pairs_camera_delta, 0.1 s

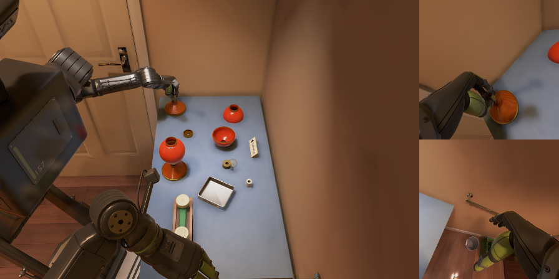R -50 259 658, -1 66 75, 96 22 -18, 96, tips 15 -12 123, 21 106 124, 4 106 125, -13 107 122, -28 104 102. L -164 -195 1461, 12 61 78, -33 77 -55, 0, tips 12 -41 122, 25 -60 127, 5 -47 121, -10 -43 56, -22 -42 51. Base. Camera 1054, 1 -66 -75

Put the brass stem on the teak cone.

R: position x=+0 y=+0 z=+0 | L: position x=-1 y=+3 z=+5 rotation rx=+0.1 ry=-0.2 rz=+0.0 thumb thumb_x=+6 thumb_y=-16 thumb_z=-6 index index_x=-4 index_y=+17 index_z=-6 middle middle_x=+0 middle_y=+1 middle_z=+0 ring ring_x=+0 ring_y=+1 ring_z=+0 little little_x=+0 little_y=+0 little_z=+0 | base forward=+0 left=+0 turn_left=+0.0
